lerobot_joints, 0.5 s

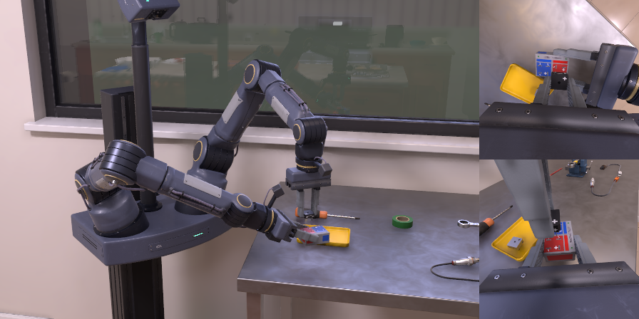R joints 1 63 36 89 53 7 63, 550 180 74, 29 86 -42, 95 -33 0, 49. L joints -13 34 -5 77 -18 73 -5, 538 183 135, 0 0 -100, -33 -94 0, 28. Torso joints 483. Camera 1600 -824 744, -77 57 -30, 59 80 -1
{"right_j1.pos": 1.2, "right_j2.pos": 63.0, "right_j3.pos": 36.5, "right_j4.pos": 89.4, "right_j5.pos": 53.0, "right_j6.pos": 6.8, "right_j7.pos": 62.8, "right_grip.pos": 45, "left_j1.pos": -13.2, "left_j2.pos": 34.4, "left_j3.pos": -5.4, "left_j4.pos": 76.5, "left_j5.pos": -17.7, "left_j6.pos": 73.0, "left_j7.pos": -5.1, "left_grip.pos": 25, "t1.pos": 482.7}

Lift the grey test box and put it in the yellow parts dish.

{"right_j1.pos": -1.4, "right_j2.pos": 59.5, "right_j3.pos": 33.7, "right_j4.pos": 89.3, "right_j5.pos": 53.8, "right_j6.pos": 9.1, "right_j7.pos": 65.9, "right_grip.pos": 36, "left_j1.pos": -13.2, "left_j2.pos": 34.4, "left_j3.pos": -5.4, "left_j4.pos": 76.5, "left_j5.pos": -17.7, "left_j6.pos": 72.9, "left_j7.pos": -5.1, "left_grip.pos": 0, "t1.pos": 482.7}
